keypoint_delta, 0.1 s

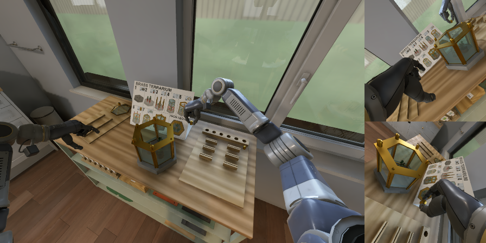R 47 451 518, 0 100 -1, -91 0 41, 4, tips 15 34 124, 16 60 125, 7 45 63, -10 43 56, -22 42 51. L -411 449 398, 22 94 26, -60 34 -73, 51, tips 15 -2 124, 15 -92 125, 6 -44 74, -10 -40 66, -21 -39 60. Base. Camera 650, 0 66 76, 100 0 0

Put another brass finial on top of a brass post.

R452478497496501503504501499t501508498i501491498m500500500r500500500l500500500 L500500500498501496503498503t500500500i500500500m500500500r500500500l500500500 B500500500
